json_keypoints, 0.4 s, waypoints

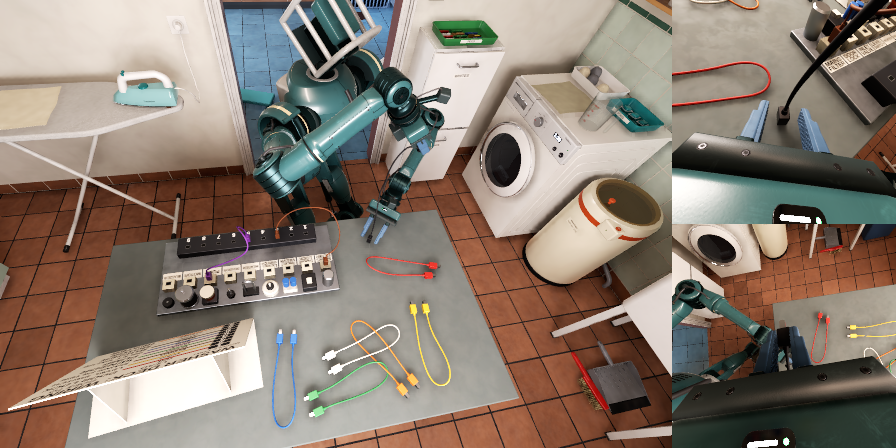R 445 -139 433, 36 44 -82, 77 -63 -1, 17. L 399 -200 36, 3 -80 -60, -100 -6 3, 42. Base. Camera 601 -785 968, -29 49 -82, 81 58 6
{"right": {"points": [402.3, -191.9, 531.5, 430.8, -127.0, 432.8, 459.4, -150.5, 432.6]}, "left": {"points": [395.3, -104.4, 108.4, 368.3, -202.2, 37.3, 430.1, -198.5, 35.7]}, "base": [0.0, 0.0, 0.000]}

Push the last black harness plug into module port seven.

{"right": {"points": [402.3, -191.8, 531.6, 437.3, -132.4, 432.9, 452.7, -145.1, 432.7]}, "left": {"points": [394.9, -104.3, 108.3, 387.9, -200.9, 36.7, 409.8, -199.6, 36.1]}, "base": [-0.1, -0.1, 0.000]}
